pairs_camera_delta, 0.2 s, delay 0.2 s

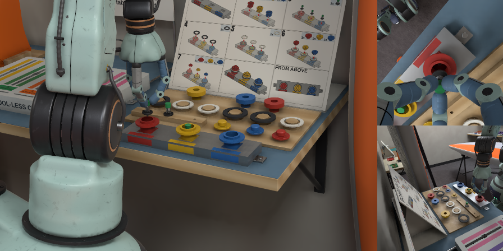R -91 -57 1338, 4 91 41, 27 -40 88, 8, tips 0 -11 146, 10 5 146, -12 7 146. Camera 1431, -4 -91 -41

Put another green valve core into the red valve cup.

position x=-1 y=+10 z=+4 grip=-8 thumb thumb_x=+0 thumb_y=+7 thumb_z=-3 index index_x=-10 index_y=-6 index_z=-6 middle middle_x=+9 middle_y=-5 middle_z=-5
